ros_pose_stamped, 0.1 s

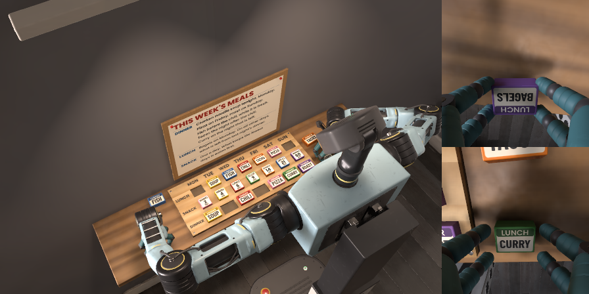R 333 -256 36, -5 0 -100, -1 -100 0, 52, tips 19 -34 130, 19 34 131, -19 34 131, -19 -34 131. L 323 507 40, 0 -1 -100, 13 -99 1, 44, tips 19 30 131, 19 -31 131, -19 -30 131, -19 29 131. Base. Camera -304 565 1461, 51 -27 -82, -50 -87 -3
right_pose: {position: {x: 0.3326, y: -0.2558, z: 0.0364}, orientation: {x: 1.000, y: -0.007, z: -0.024, w: 0.001}}
right_gripper: {position: 0.0520}
right_thumb: {thumb_x: 0.0186, thumb_y: -0.0341, thumb_z: 0.1303}
right_index: {index_x: 0.0186, index_y: 0.0340, index_z: 0.1306}
right_middle: {middle_x: -0.0186, middle_y: 0.0341, middle_z: 0.1309}
right_ring: {ring_x: -0.0186, ring_y: -0.0339, ring_z: 0.1305}
left_pose: {position: {x: 0.3232, y: 0.5066, z: 0.0401}, orientation: {x: 0.998, y: 0.066, z: 0.001, w: 0.003}}
left_gripper: {position: 0.0440}
left_thumb: {thumb_x: 0.0186, thumb_y: 0.0296, thumb_z: 0.1305}
left_index: {index_x: 0.0186, index_y: -0.0307, index_z: 0.1308}
left_middle: {middle_x: -0.0186, middle_y: -0.0302, middle_z: 0.1311}
left_ring: {ring_x: -0.0186, ring_y: 0.0291, ring_z: 0.1310}
base: {forward: 0.0000, left: 0.0000, turn_left: 0.000}

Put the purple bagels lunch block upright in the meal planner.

right_pose: {position: {x: 0.3326, y: -0.2556, z: 0.0482}, orientation: {x: 0.997, y: -0.068, z: -0.022, w: 0.004}}
right_thumb: {thumb_x: 0.0186, thumb_y: -0.0345, thumb_z: 0.1303}
right_index: {index_x: 0.0186, index_y: 0.0338, index_z: 0.1305}
right_middle: {middle_x: -0.0186, middle_y: 0.0336, middle_z: 0.1308}
right_ring: {ring_x: -0.0186, ring_y: -0.0344, ring_z: 0.1306}
left_pose: {position: {x: 0.3338, y: 0.4875, z: 0.0674}, orientation: {x: 0.982, y: 0.187, z: 0.000, w: 0.003}}
left_gripper: {position: 0.0296}
left_thumb: {thumb_x: 0.0186, thumb_y: 0.0147, thumb_z: 0.1264}
left_index: {index_x: 0.0186, index_y: -0.0060, index_z: 0.1240}
left_middle: {middle_x: -0.0186, middle_y: -0.0056, middle_z: 0.1241}
left_ring: {ring_x: -0.0186, ring_y: 0.0051, ring_z: 0.1241}
base: {forward: 0.0000, left: -0.0001, turn_left: 0.000}
